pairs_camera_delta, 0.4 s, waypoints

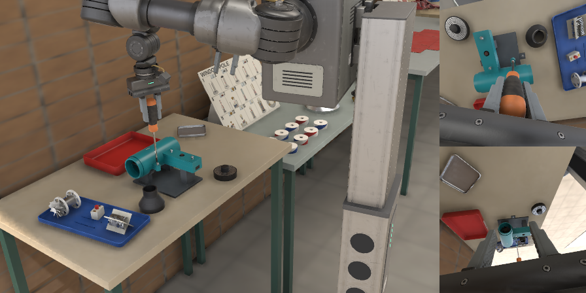R 16 -266 1750, -19 98 -5, 90 15 -42, 54. L -197 -89 1447, 6 90 44, -87 26 -43, 29. Base. Camera 791, -4 -90 -44

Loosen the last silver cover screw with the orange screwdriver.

R: position x=+1 y=+0 z=+0 rotation rx=+0.0 ry=+0.1 rz=+0.1 | L: position x=-1 y=+0 z=-1 rotation rx=+2.4 ry=+49.5 rz=+24.2 grip=-29 | base forward=+0 left=+0 turn_left=+0.0
